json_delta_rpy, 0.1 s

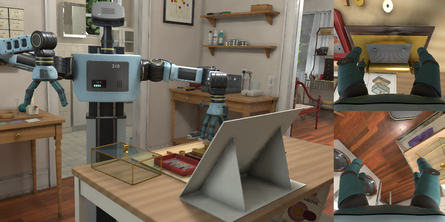R 447 -235 241, 0 0 -100, 7 100 0, 112, tips 19 -66 131, 19 66 131, -19 66 131, -19 -66 131. L 463 425 110, 3 1 -100, -54 84 -1, 112, tips 18 67 131, 19 -66 131, -19 -66 131, -19 67 131. Base. Camera 1703 -63 435, -96 21 -18, 21 98 3

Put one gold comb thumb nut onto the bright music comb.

{"left": {"position": {"x": -2.4, "y": -4.5, "z": 3.6}, "rotation": {"roll": 0.0, "pitch": 0.0, "yaw": -0.8}, "grip": 0.90, "thumb": {"thumb_x": 0.0, "thumb_y": -6.5, "thumb_z": 0.0}, "index": {"index_x": 0.0, "index_y": 6.5, "index_z": 0.0}, "middle": {"middle_x": 0.0, "middle_y": 6.5, "middle_z": 0.0}, "ring": {"ring_x": 0.0, "ring_y": -6.4, "ring_z": 0.0}}}
